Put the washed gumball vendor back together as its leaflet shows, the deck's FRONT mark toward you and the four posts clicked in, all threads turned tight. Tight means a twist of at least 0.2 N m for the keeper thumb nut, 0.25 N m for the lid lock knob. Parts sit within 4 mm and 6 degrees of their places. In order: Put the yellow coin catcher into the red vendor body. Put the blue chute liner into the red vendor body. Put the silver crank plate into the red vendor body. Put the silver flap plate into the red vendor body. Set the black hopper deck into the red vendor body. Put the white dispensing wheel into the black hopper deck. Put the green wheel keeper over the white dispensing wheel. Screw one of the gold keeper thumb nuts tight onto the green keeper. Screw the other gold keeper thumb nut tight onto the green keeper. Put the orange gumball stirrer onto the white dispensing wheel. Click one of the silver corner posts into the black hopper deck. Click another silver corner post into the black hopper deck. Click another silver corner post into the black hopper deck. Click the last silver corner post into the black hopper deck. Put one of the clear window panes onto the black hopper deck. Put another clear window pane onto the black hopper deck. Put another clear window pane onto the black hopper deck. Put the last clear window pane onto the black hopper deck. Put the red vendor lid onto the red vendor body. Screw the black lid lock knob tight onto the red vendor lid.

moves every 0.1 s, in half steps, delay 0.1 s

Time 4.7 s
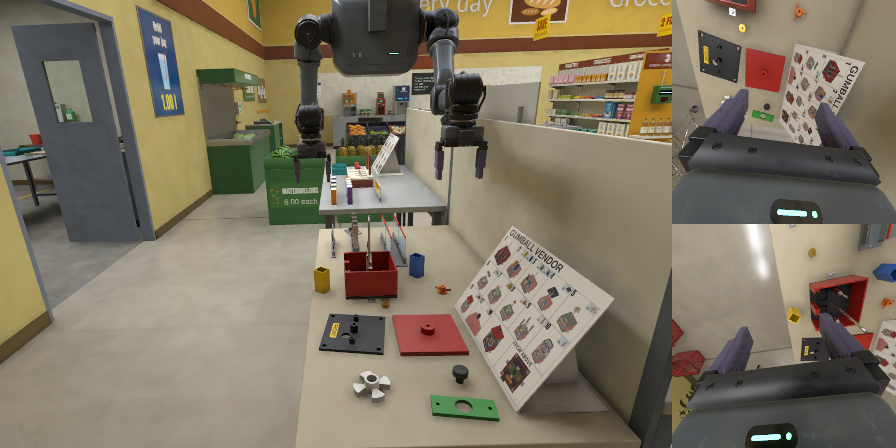C518 R477568567500600500600500502094e468523657 L578552491500600500600500502094e590504580

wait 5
L500490500
L500476500
L500458500
L500448500e491490489
L500454500
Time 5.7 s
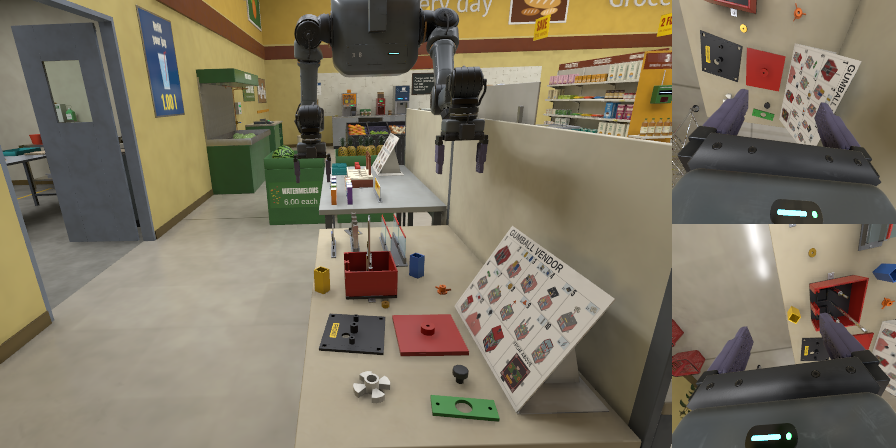C518 R477568567500600500600500502094e468523657 L578547491500600500600500502094e590504580

L500468500
L500484500
hold
hold
hold
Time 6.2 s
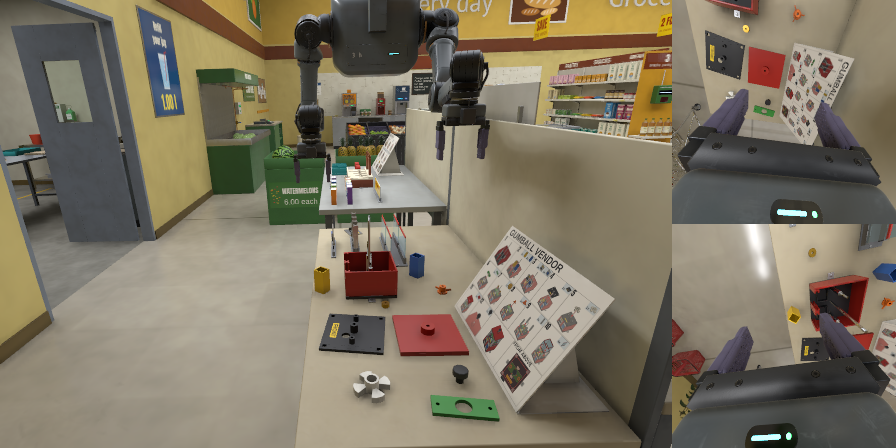C518 R477568567500600500600500502094e468523657 L578540491500600500600500502094e588502578

hold
R502498492498498501500
R507494480494496501500
R510490466489494502500
R515486454485490502500
R521480441479486503500
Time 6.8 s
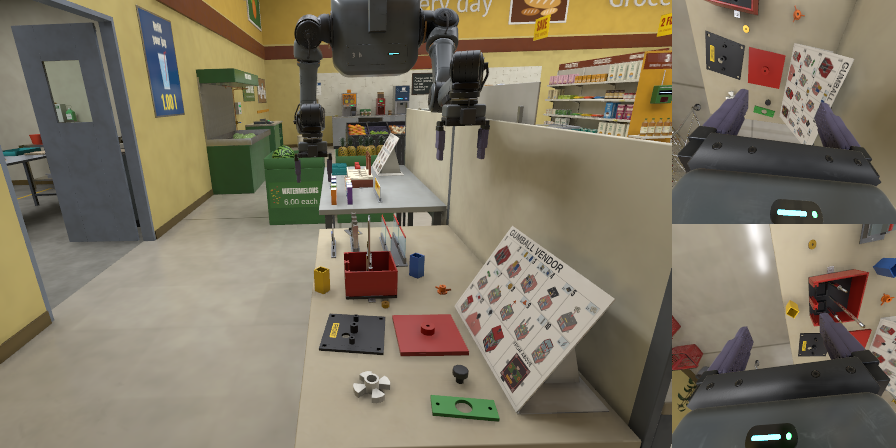C518 R478567563499600495600501505094e467523654 L578540491500600500600500502094e588502578

R528474428474484503500
R534466418471482503500
R541458411467480503500
R548450407464476505500
R558442404459472505500
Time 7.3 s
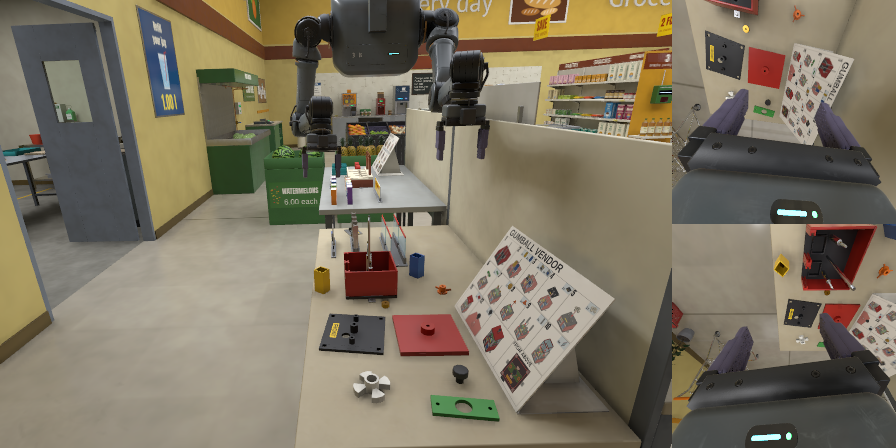C518 R487559542499595470598507520094e462525644 L578540491500600500600500502094e588502578

R566432402456470504500
R575424406455468503500
R583420412454464504500
R590416425454460504500e466482429
R595414436454458504500e464476426
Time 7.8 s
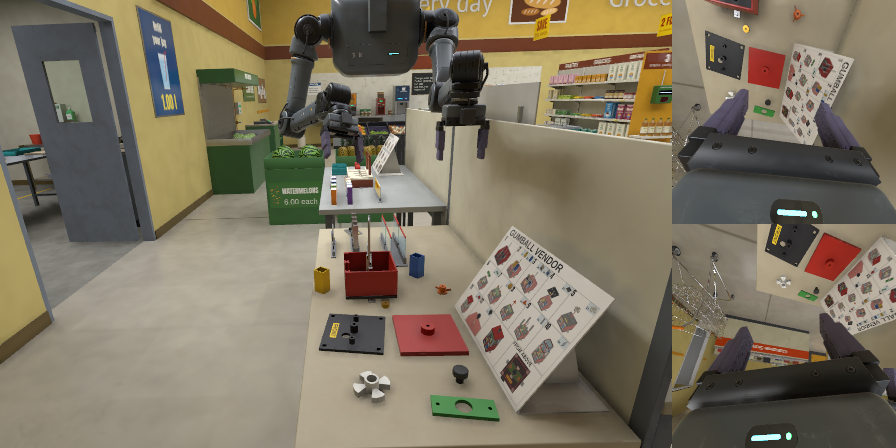C518 R506540516509576435588525541094e453523624 L578540491500600500600500502094e588502578

R600416449454456504500e461470425
R600424465455452503500e460462426
R596434482459450505500e456454428
R588446496462448506500e453446428
R578460508465448507500e451440431
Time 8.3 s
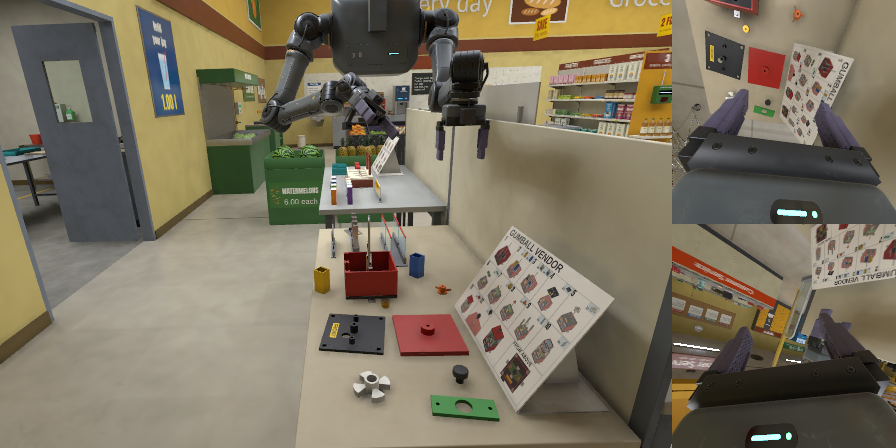C518 R535516504542542420560553560094e440510599 L578540491500600500600500502094e588502578

R564476518471448510500e451432436
R547492526476448511500e451426443
R524508530484448512500e450422450
R508526537492450514500e452418456
R499546547499450519500e463420459
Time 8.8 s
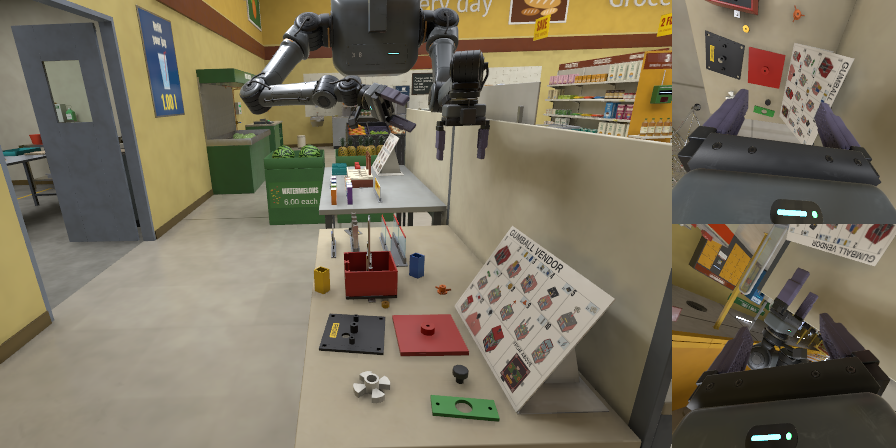C518 R548513509571531437527571566094e429494586 L578540491500600500600500502094e588502578

R499566558510450525500e482428457
R503564561514452531500e501434451
R506540550507456535500e516434444
R503516533499460535500e524428442
R493502520495462535500e527428447 L500500500
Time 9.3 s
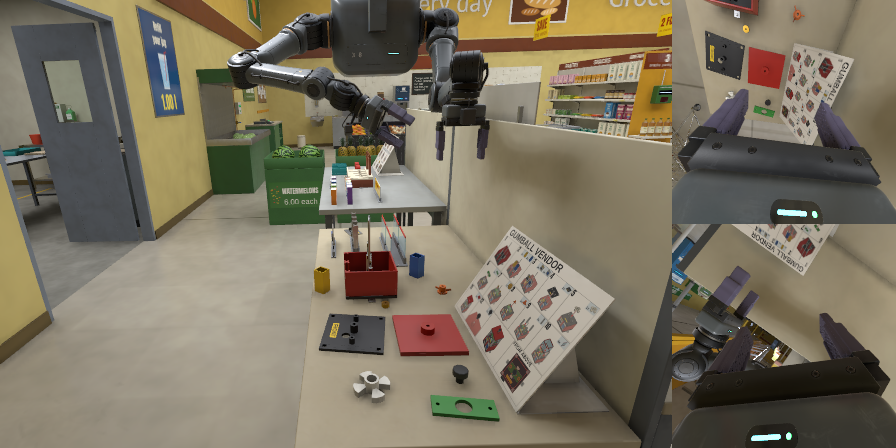C518 R549527523581553475478568570094e426475573 L578540491500600500600500502094e588502578

R481496511492466537500e527428454
R471492505492470537500e525424460
R462490499493474536500e527424466
R452488493494478538500e526422473
R446484490494480538500e527422475
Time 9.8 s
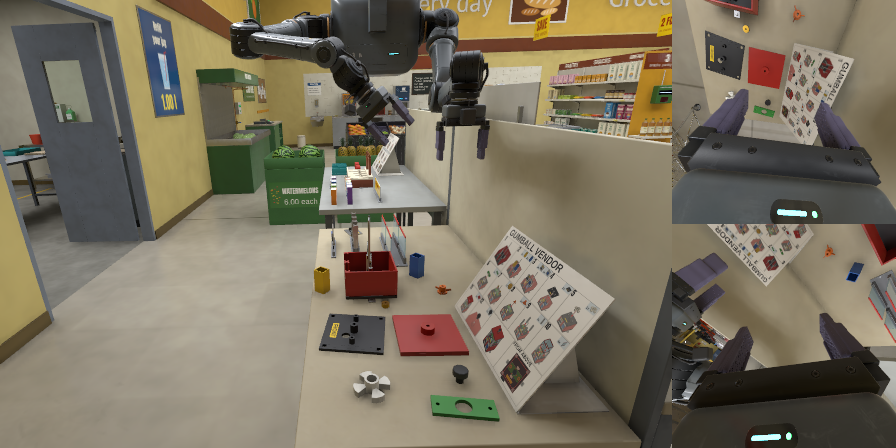C518 R542526526563577493436557553094e432454562 L578540491500600500600500502094e588502578

R441480486493484536500e521426481
R437474483493488536500e524428489
R436470482495490535500e521428492
R436468482496492533500e521432497
R438464481495496531500e521438500
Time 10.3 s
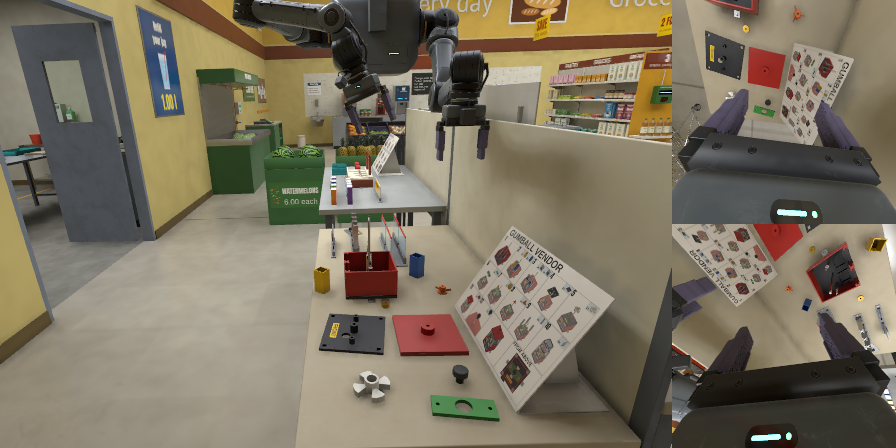C518 R525519522533594495414533539094e438434558 L578540491500600500600500502094e588502578

R442462483495498528500e515448503
R445462485496500525500e516450504
R450464485498500524500e516454504
R455466487498500520500e515460505
R460468491497502518500e511464507
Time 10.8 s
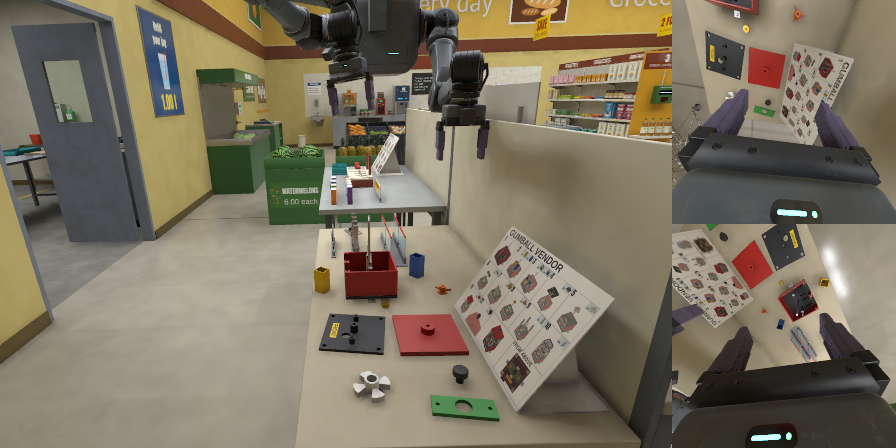C518 R509509517508599491408511536094e442419559 L578540491500600500600500502094e588502578

R466474494497502515500e510472506
R476478495497502511500e507478505
R481482495498502508500
R487490498
R495496499501500502500
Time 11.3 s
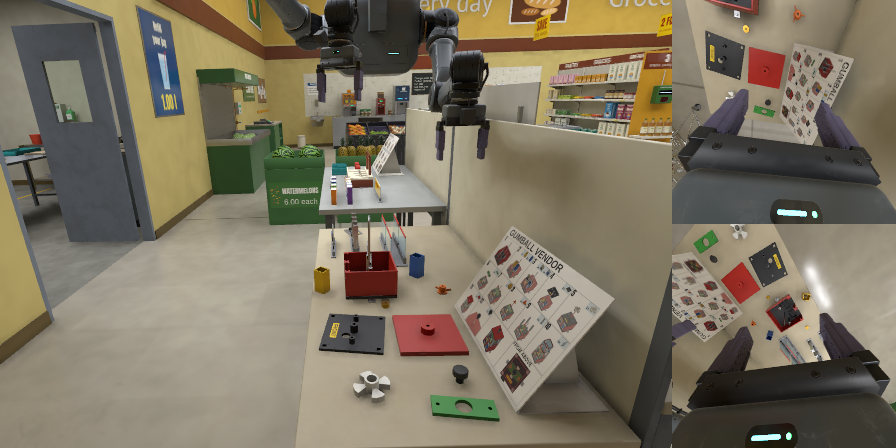C518 R500502515495599488407500538094e444411561 L578540491500600500600500502094e588502578

R499498498501500502500
hold
hold
hold
B499499502
B497497507
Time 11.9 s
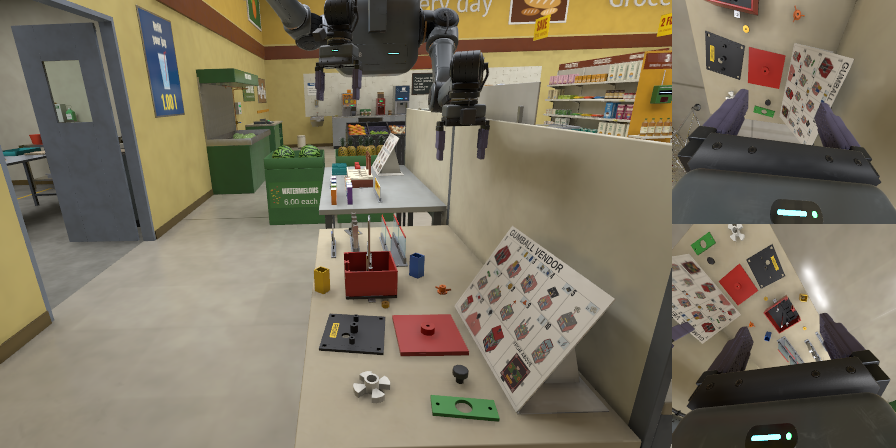C518 R500501515494599489407499538094e445411560 L578540491500600500600500502094e588502578

B495493514
B492489522
B489485529
B486482536
B484478542
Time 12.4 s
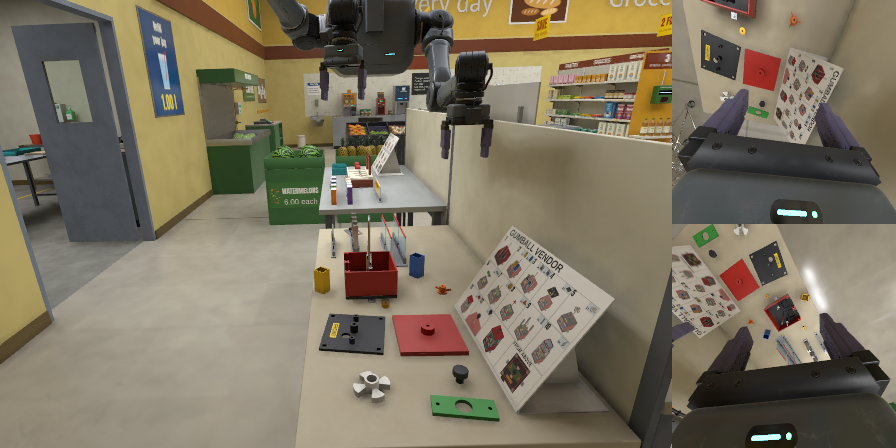C518 R504501516495599488405499532094e446411558 L583540497500600500600500508094e588502585

B482475549
R498500501 B480472555
B478470560
B477467564
B475465568
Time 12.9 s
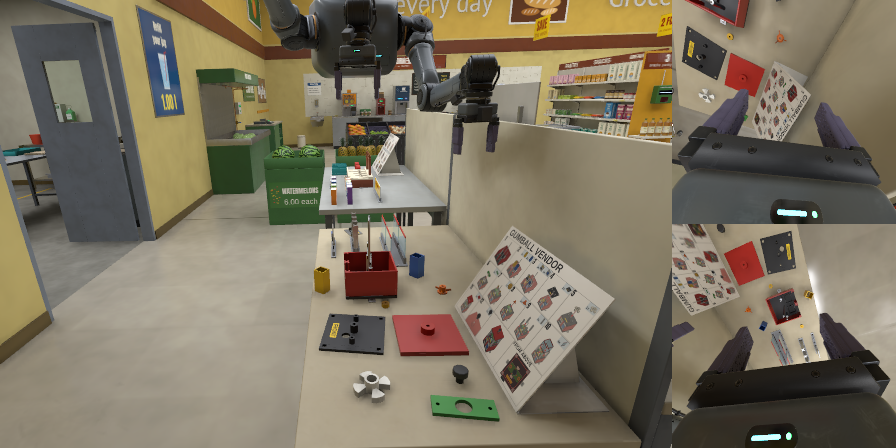C518 R515501522498599488401499512094e450411552 L596540519500600500596500528094e583502606

B474463572
B473461576
B473459578
B472458580
B472458580
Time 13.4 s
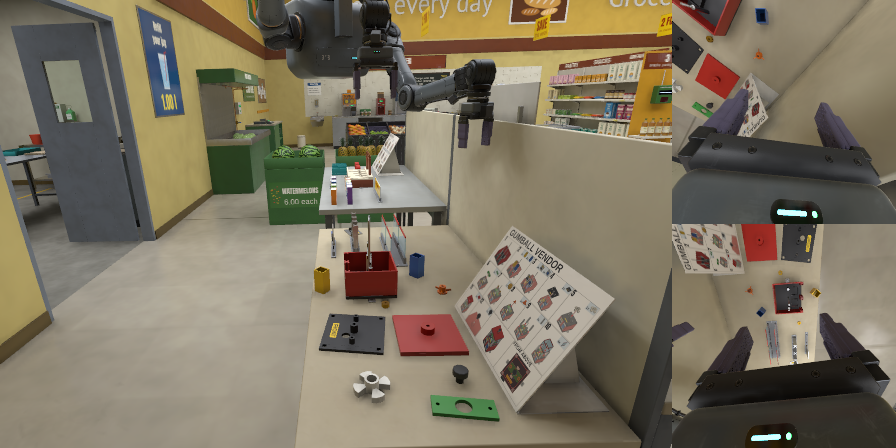C518 R528501534501599488401499484094e457411544 L607540554500600500584500554094e570502634

B471458581
B472459580
B472459579
B472460578
B473461576
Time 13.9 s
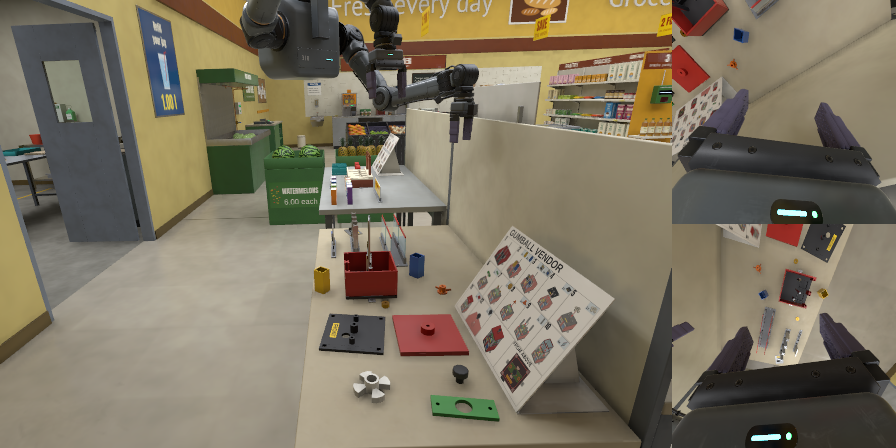C518 R538501550505599489411499454094e468411538 L607540594500600500563500577094e547502659

B475463572
B476465568
B477467564
B478470559
B480473554
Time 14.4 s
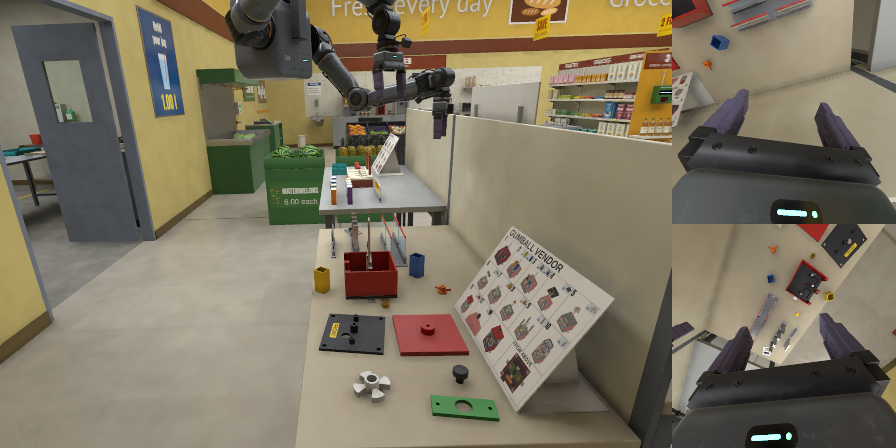C518 R543501567508599490427499431094e479411536 L597540628500600500540500592094e521502674

B482476548
B485479542
B487482535
B489486529
B492489522
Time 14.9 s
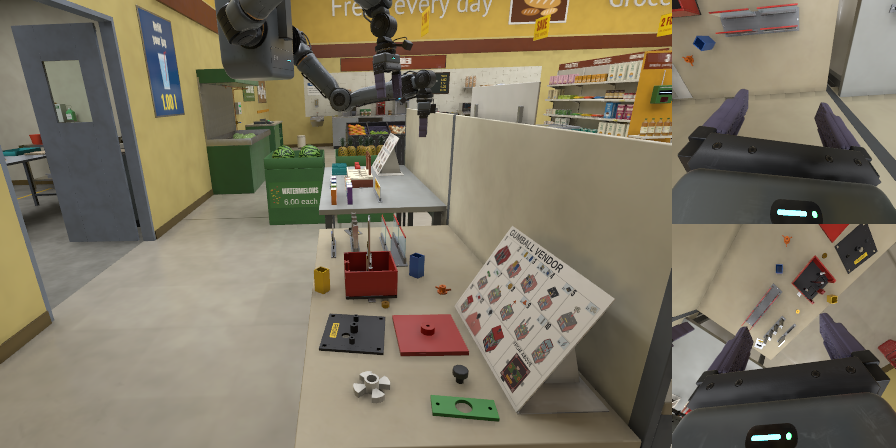C518 R543501578509599492441499419094e485411536 L585540648500600500523500597094e503502679

B495493514
B497497506
hold
hold
hold
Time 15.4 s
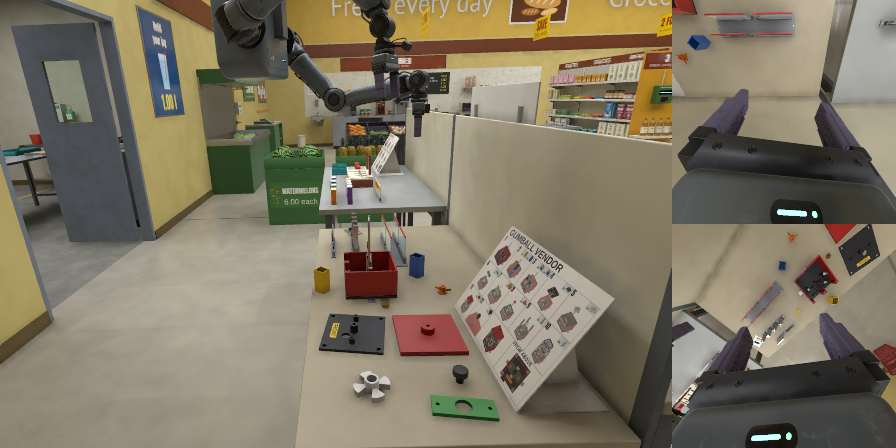C518 R543501581510599492445499417094e487411536 L582540653500600500518500598094e498502680

hold
hold
R500504500 L500504500
R500512500e500512500 L500512500e500512500
R500522500e500524500 L500522500e500524500
R500532500e500532500 L500532500e500534500
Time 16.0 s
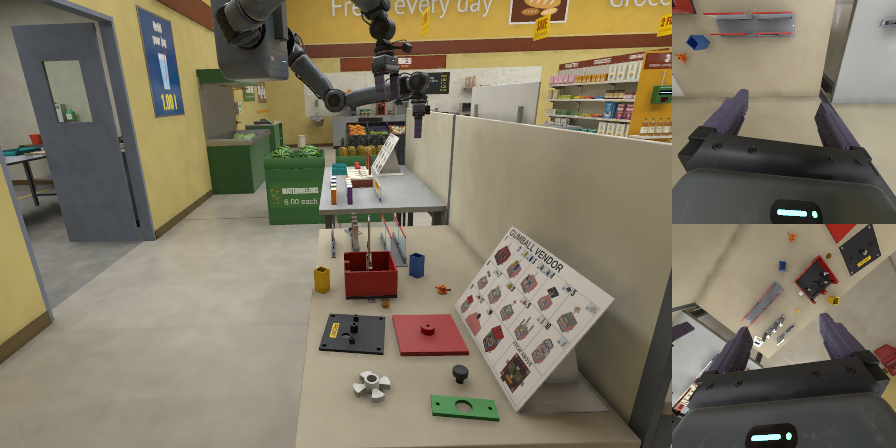C518 R543503581510599492445499417094e487412536 L582542653500600500518500598094e498503680

R500538500e500538500 L500538500e500538500
R500548500e502544499 L500548500e498542501
R500550500e502546499 L500550500e498542501
R500544500e500542500 L500544500e500540500
R500538500e500540500 L500538500e500540500
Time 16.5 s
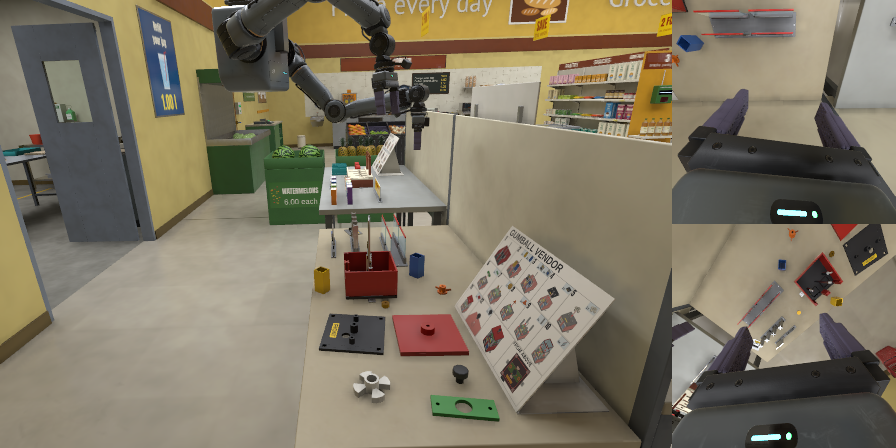C518 R543516581510599492445499417094e487423536 L582554653500600500518500598094e498514681

R500540500e500540500 L500538500e500540500
R500542500e500540500 L500542500e500540500
R500538500e500538500 L500538500e500540500
R500538500e500540500 L500538500e500540500
R500542500e500542500 L500542500e500540500
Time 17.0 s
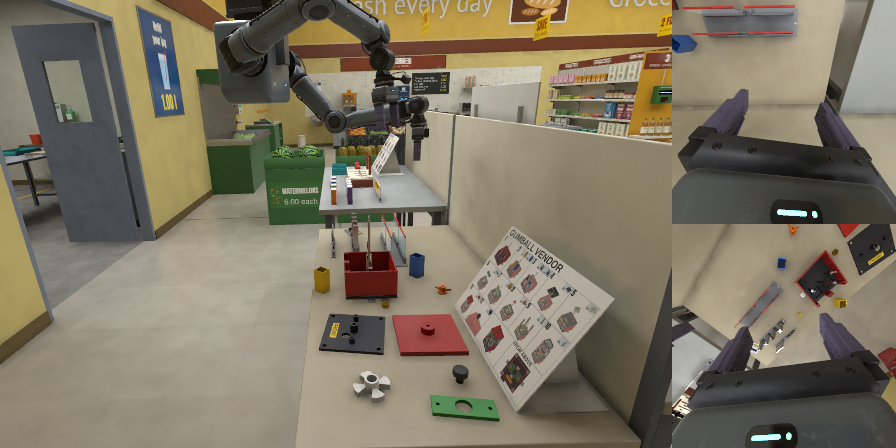C518 R543528581510599492445499417094e487437536 L582566653500600500518500598094e498527681

R500540500e500540500 L500540500e500540500
R500538500e500538500 L500538500e500540500
R500540500e500540500 L500540500e500540500
R500540500e500540500 L500540500e500540500
R500538500e500538500 L500538500e500540500
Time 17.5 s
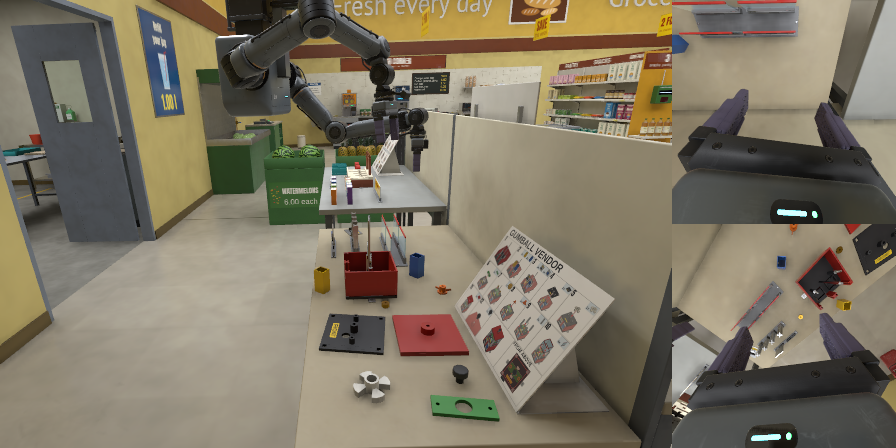C518 R543538581510599492445499417094e487446536 L582577653500600500518500598094e498536681

R500538500e500540500 L500538500e500540500
R500540500e500540500 L500540500e500540500
R500540500e500540500 L500540500e500540500
R500540500e500540500 L500538500e500540500
R500536500e499538498 L500536500e500540500
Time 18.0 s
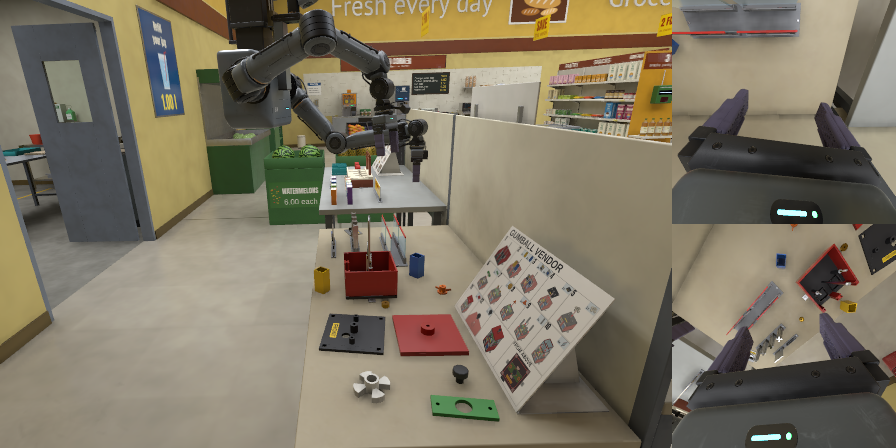C518 R543549581510599492445499417094e487457536 L582588653500600500518500598094e498548681

R500528500e497534499 L500528500e501538497
R500518500e497522499 L500518500e501528497
hold
L500502500
hold
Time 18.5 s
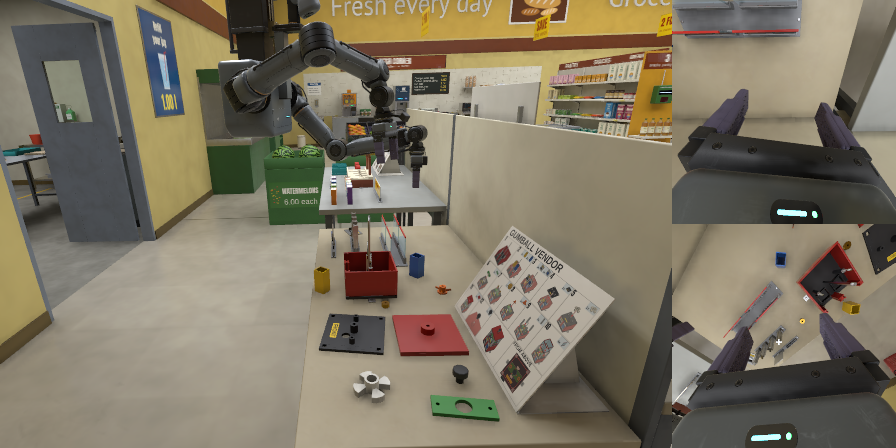C518 R543554581510599492445499417094e487464536 L582593653500600500518500598094e498556680

hold
L500502500
hold
R500506500 L500506500
R500514500e500516500 L500514500e500514500
R500526500e500526500 L500524500e502528499
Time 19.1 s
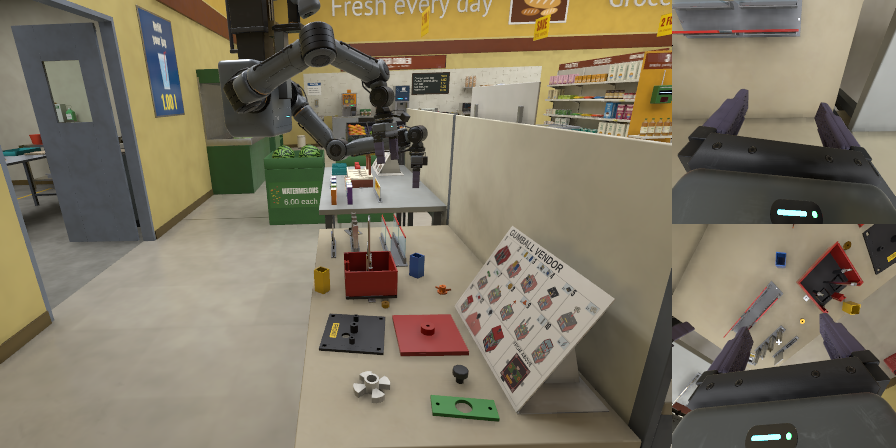C518 R543555581510599492445499417094e487465536 L582594653500600500518500598094e498556680

R500534500e500536500 L500534500e502536499
R500540500e500540500 L500542500e500540500
R500550500e502546499 L500550500e498542501
R500548500e502544499 L500548500e498542501
R500546500e500542500 L500544500e498542501
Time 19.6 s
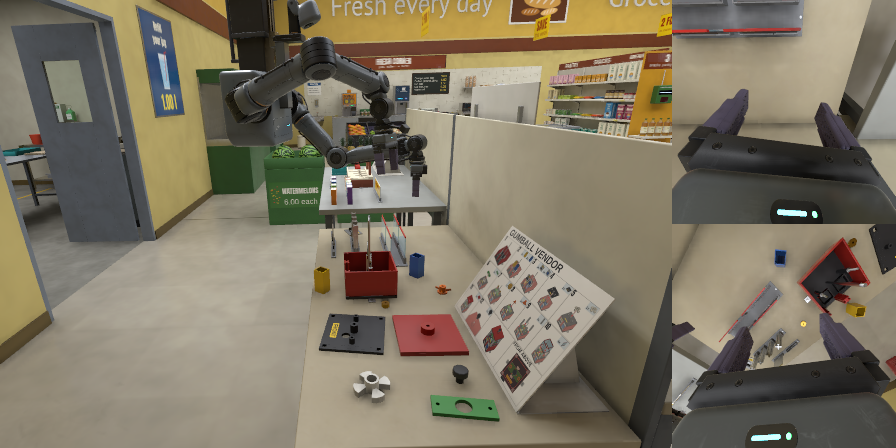C518 R543566581510599492445499417094e487475536 L582604653500600500518500598094e498566680

R500542500e500542500 L500542500e500542500
R500542500e500542500 L500542500e500542500
R500542500e500542500 L500540500e500542500
R500542500e500542500 L500542500e500542500
R500542500e500542500 L500542500e500542500
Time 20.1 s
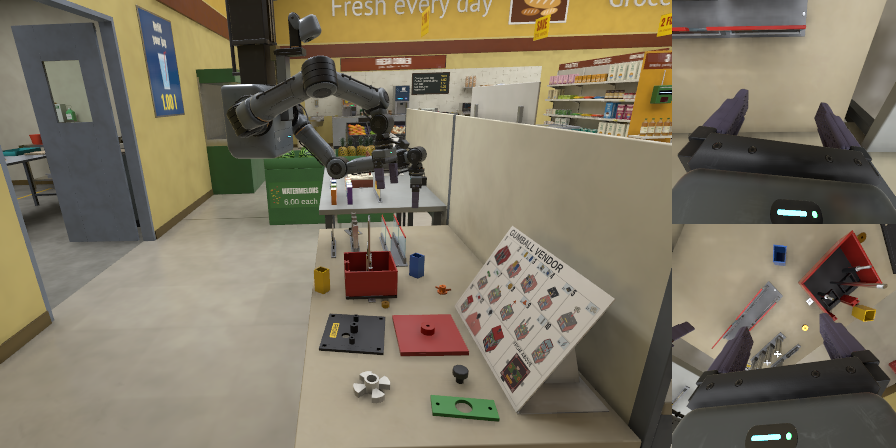C518 R543578581510599492445499417094e487487536 L582616653500600500518500598094e498577681

R500542500e500542500 L500542500e500542500
R500542500e500542500 L500542500e500542500
R500542500e499542498 L500542500e500542500
R500540500e499542498 L500540500e500542500
R500542500e500542500 L500542500e500542500
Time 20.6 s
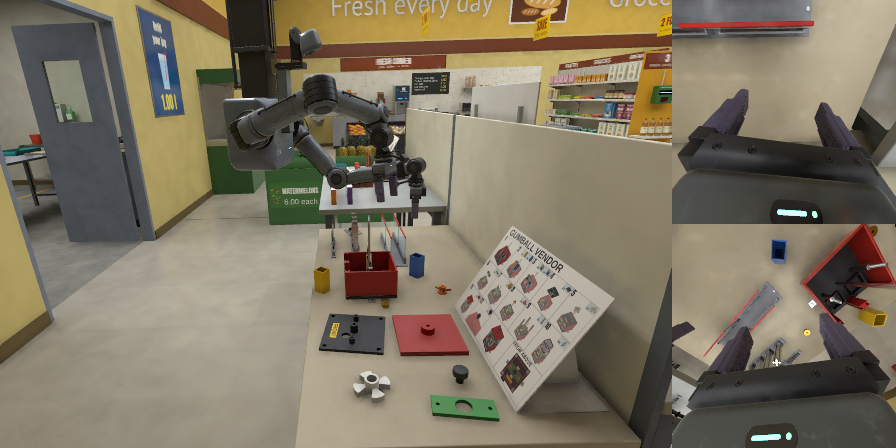C518 R543590581510599492445499417094e487499536 L582628653500600500518500598094e498589681

R500542500e500542500 L500542500e500542500
R500540500e500540500 L500540500e500542500
R500540500e499540498 L500540500e500540500
R500540500e500540500 L500540500e500540500
R500536500e500538500 L500536500e500540500
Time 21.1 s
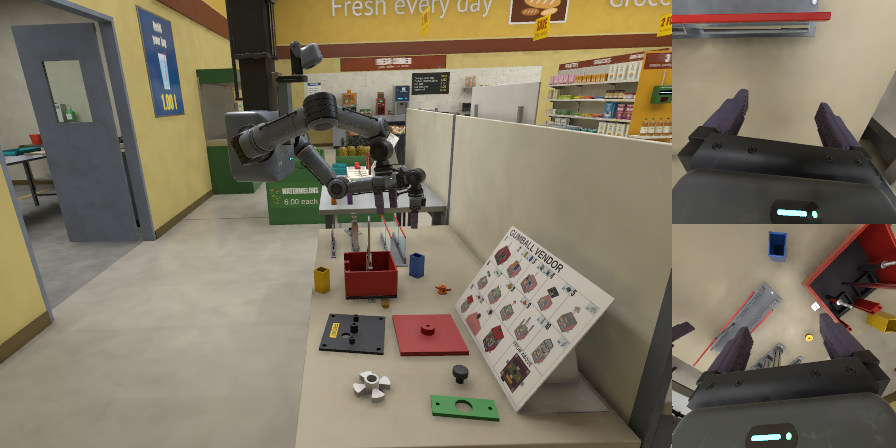C518 R543601581510599492445499417094e487510536 L582640653500600500518500598094e498601681

R500530500e497534499 L500530500e501538497
R500520500e497524499 L500520500e501528497
R500508500 L500508500e502514499
hold
hold
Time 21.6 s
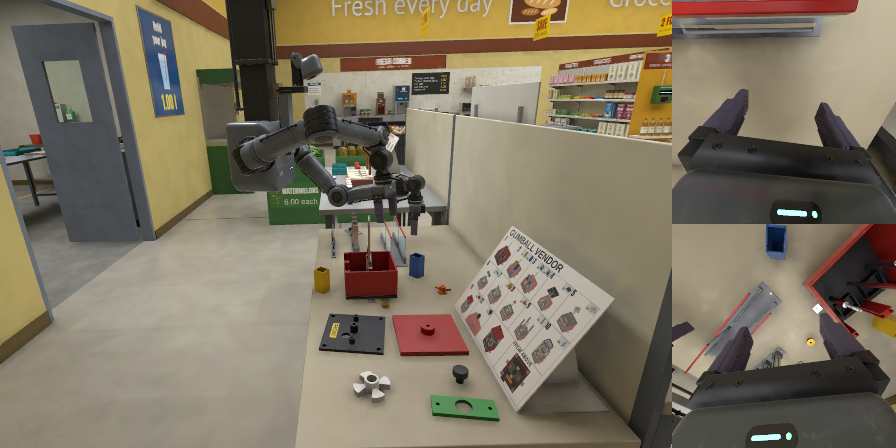C518 R543608581510599492445499417094e487518536 L582647653500600500518500598094e498609680

hold
hold
R493502495500494500500 L500502500
R484502488500488500500e484482488
R469500479501480502500e471474478
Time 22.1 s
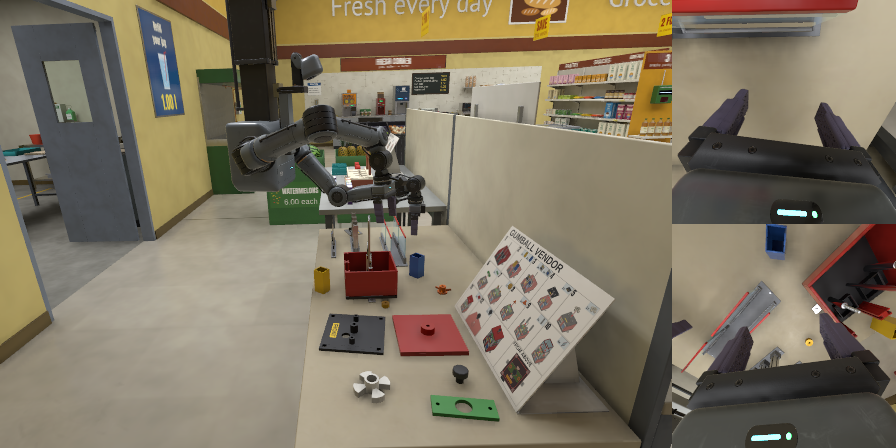C518 R541608580510599493448499414094e485516535 L582647653500600500518500598094e498609680

R457500469502470503500e462484462
R452500465502466503500
R449498465501464502468
R448498463501464502500
R448500463500464504500
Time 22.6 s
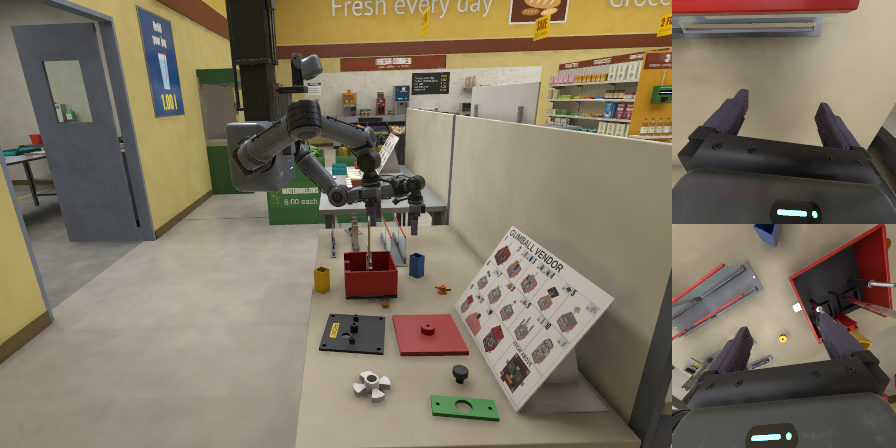C518 R529608572510599497475500403094e476514525 L582647653500600500518500598094e498609680

R448500463500464504500
R448500463500464504500
R448500463500464504500
R448502463500464504500
R449506465499464503500e449506467
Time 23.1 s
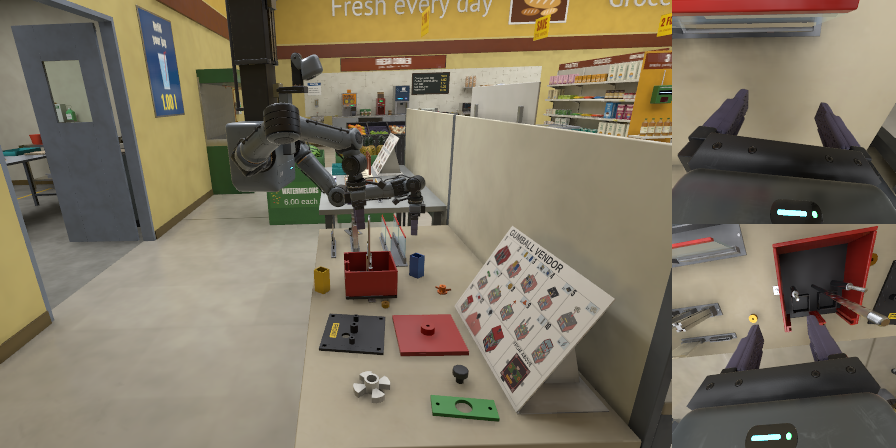C518 R515608561507600500510500401062e462516513 L582647653500600500518500598094e498609680

R448512463499464503500
R448524463499464503500
R448536463498464504500
R448542463498464504500
R448544463499464503500
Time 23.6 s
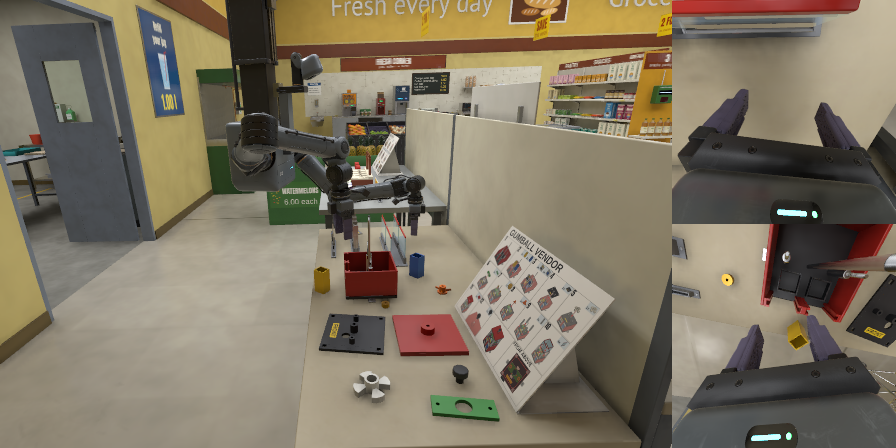C518 R500614551504600501544499410062e447521504 L582647653500600500518500598094e498609680

R448546463499464503500
R448546463498464504500
R451544464498464504500e449552479
R455540466497468502500e449554483
R464530474498476501500e461540493
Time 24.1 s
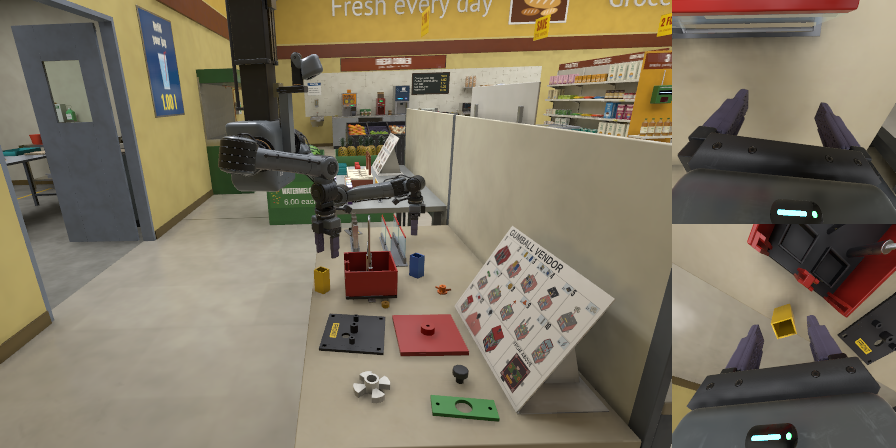C518 R486627540501600501572500431062e433534497 L582647653500600500518500598094e498609680

R479518484498486501500e473524493
R492508493498494501500
hold
hold
hold
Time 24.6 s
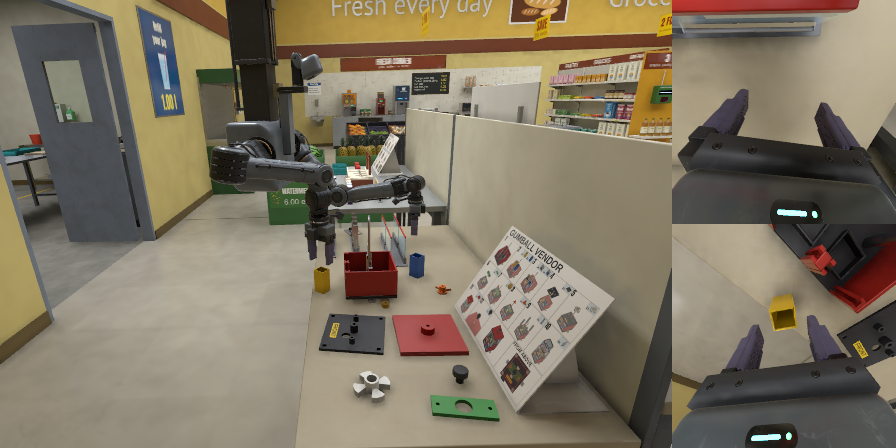C518 R482630538500600500579500438062e427540495 L582647653500600500518500598094e498609680

hold
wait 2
R500514500
R499528498
R499542498e506518499
R500548500e508522498
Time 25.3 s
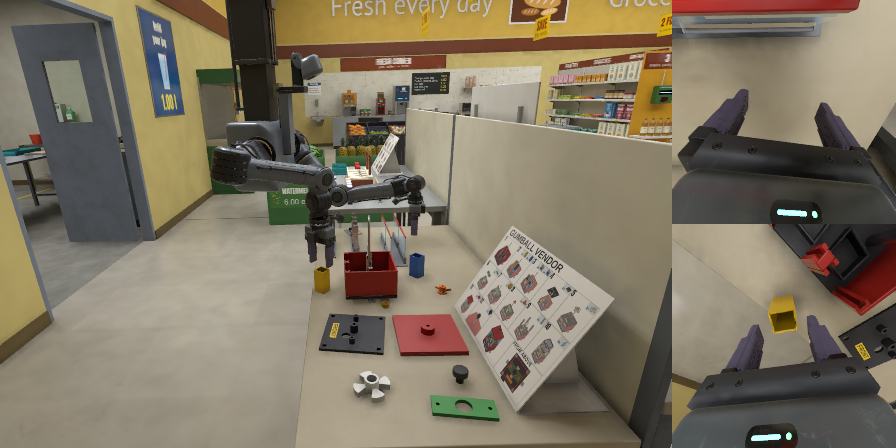C518 R482634537500600499579500438062e428542495 L582647653500600500518500598094e498609680

R500540500e506518499
R500526500e504512500
R500512500
hold
hold
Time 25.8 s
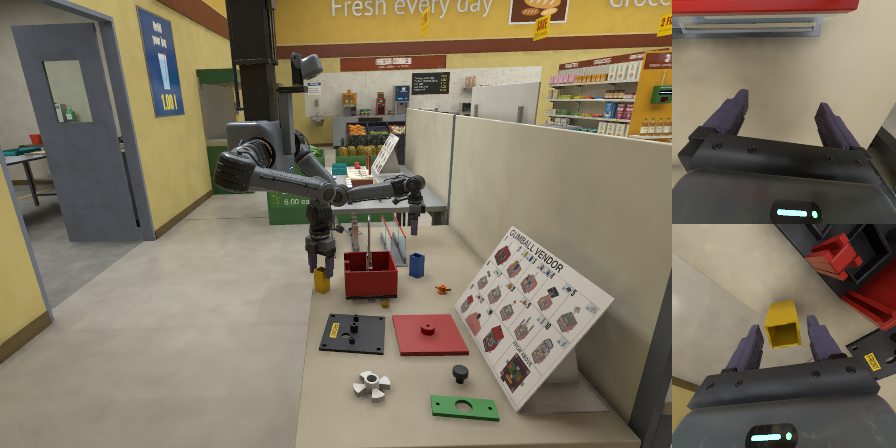C518 R482642537500600500579500438062e430545495 L582647653500600500518500598094e498609680

R500500500502500499460
R500500500502500499460
R500500500500502500460
hold
R500500500500500500460
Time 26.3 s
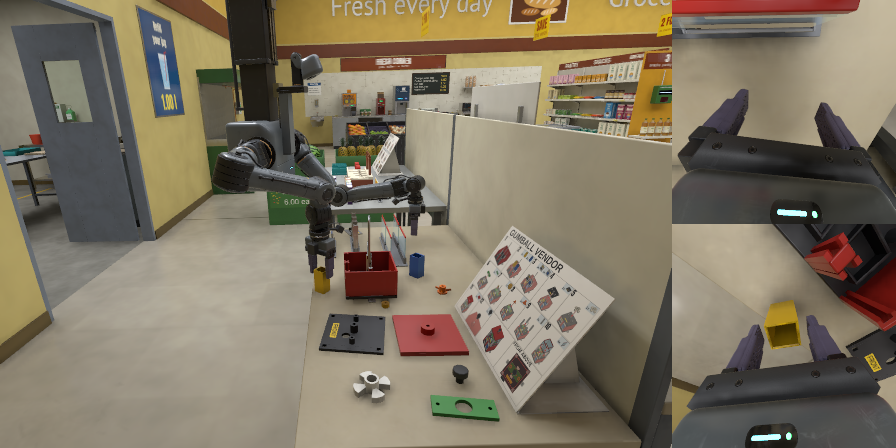C518 R482642537500600500578500438054e429545495 L582647653500600500518500598094e498609680

R500500500500498500460
hold
hold
hold
hold
R500484500500502500500
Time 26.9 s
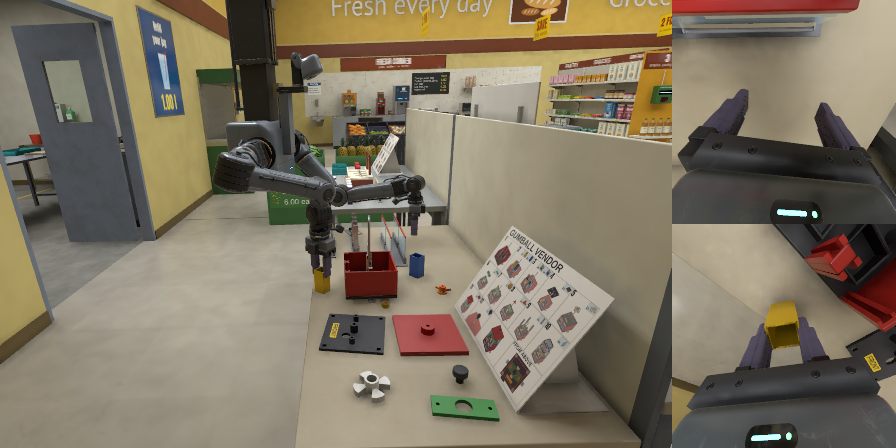C518 R482642537500600500579500438039e429545495 L582647653500600500518500598094e498609680

R503464501500504500500
R512438505500508500500
R519414510500514500500
R525404511500520500500
R530408512501524502500e526450508
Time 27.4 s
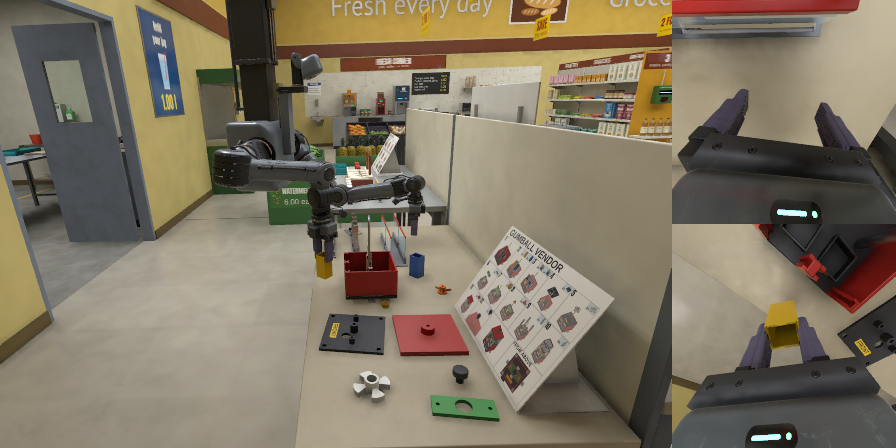C518 R486623539501600500571499430039e429540496 L582647653500600500518500598094e498609680

R534424515499528503500e537440511
R540444516498532501500e540450514
R542472520500534500500e544462516
R544490521502536499500e543460519
R546498520502536499500e548466523
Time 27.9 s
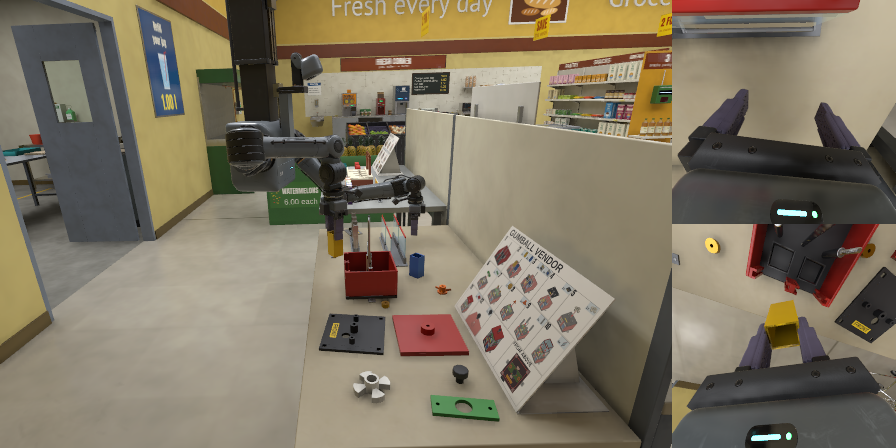C518 R495611544500600500549500413039e438529499 L582647653500600500518500598094e498609680

R546500520500538500500
R546500520500538500500
R546500520499536498500
R542506520499534498500
R535514517502530499500
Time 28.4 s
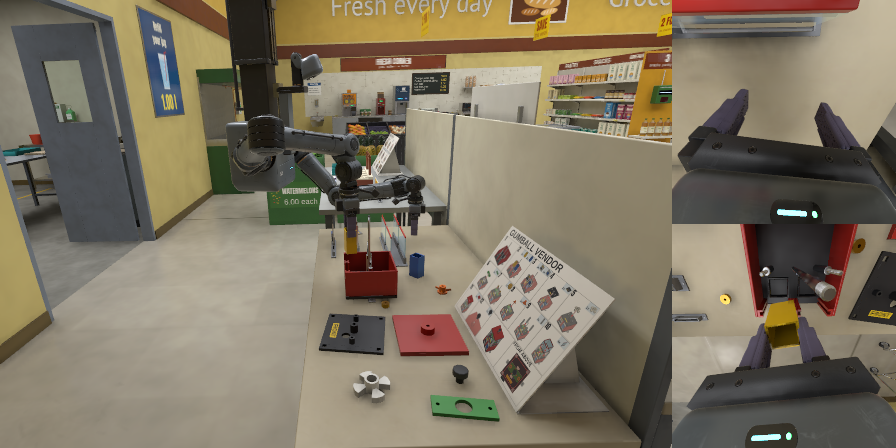C518 R508611549500600500515499401039e452523505 L582647653500600500518500598094e498609680

R525518511502520499500
R512518505500510500500
R505510501
R500504500
hold
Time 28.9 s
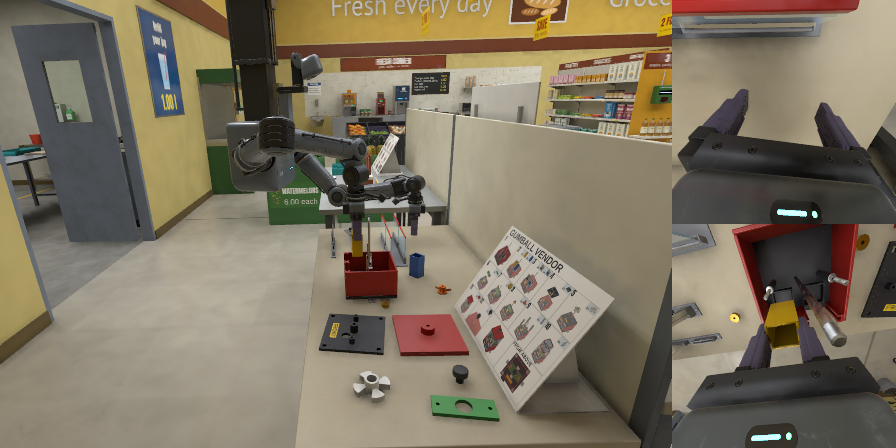C518 R513615551500600500502500400039e458524508 L582647653500600500518500598094e498609680

hold
hold
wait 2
R500508500
R500520500
R499546503e514512504
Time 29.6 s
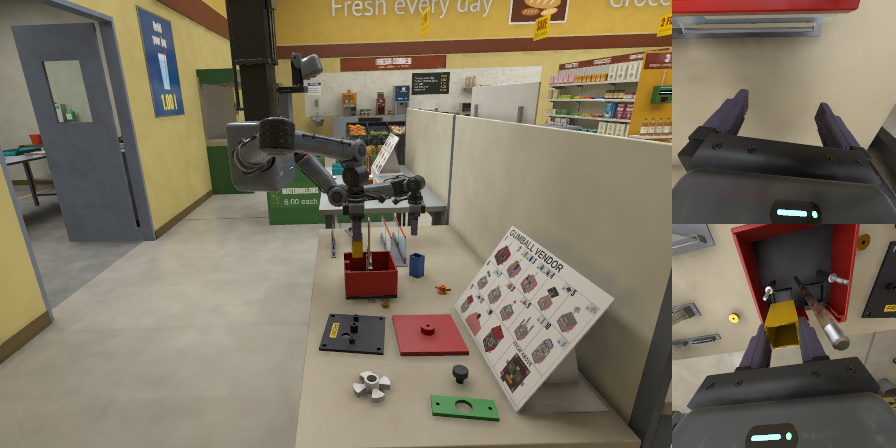C518 R513617551500600500502500400039e459525507 L582647653500600500518500598094e498609680

R499568503
R500572500
R500568500
R500554500
R500540500499500498500
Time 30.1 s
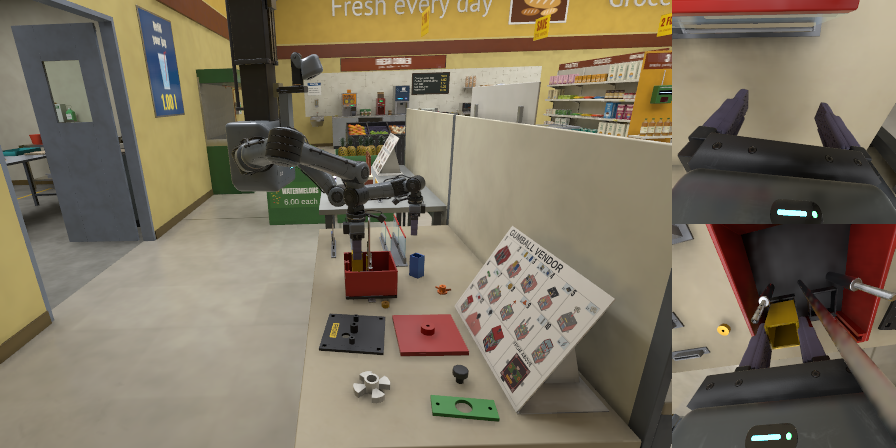C518 R513635551500600500502500400039e464532508 L582647653500600500518500598094e498609680

R500526500e503524498
R500518500e500524496
hold
R500502500
hold
hold
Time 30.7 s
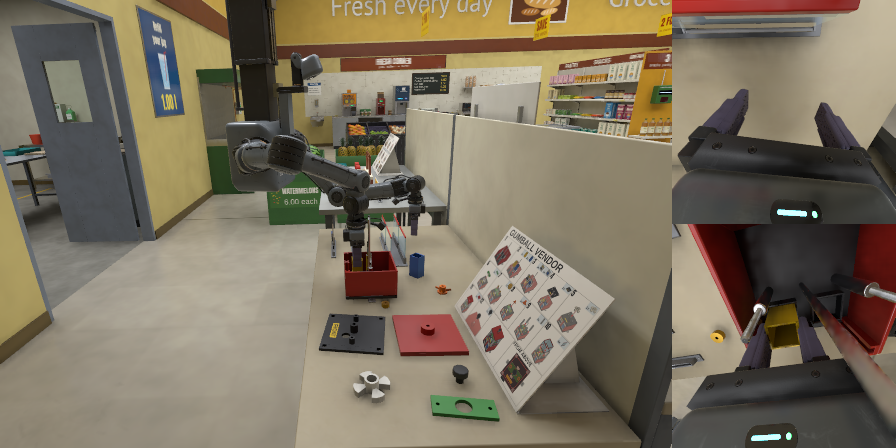C518 R513639551501600500502500400039e464536508 L582647653500600500518500598094e498609680

R500502500500500500513
hold
hold
hold
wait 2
R500490500
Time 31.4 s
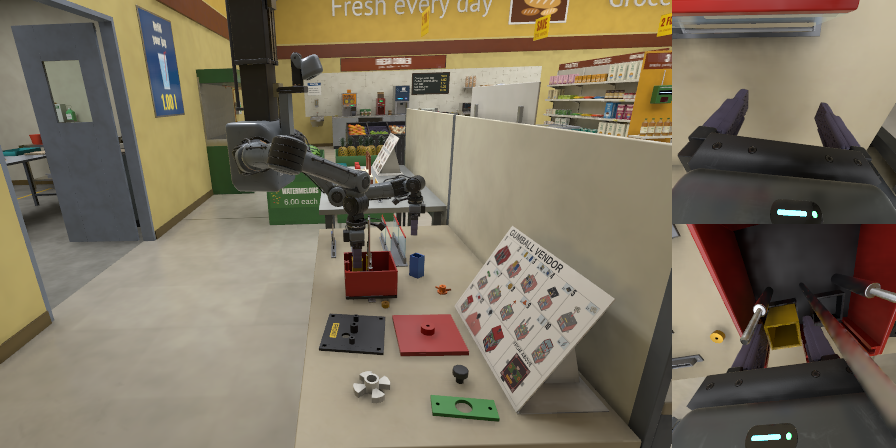C518 R513640551500600500502500400052e464536508 L582647653500600500518500598094e498609680

R500474500
R500450500
R500420500
R500402500
R500394500e476442502
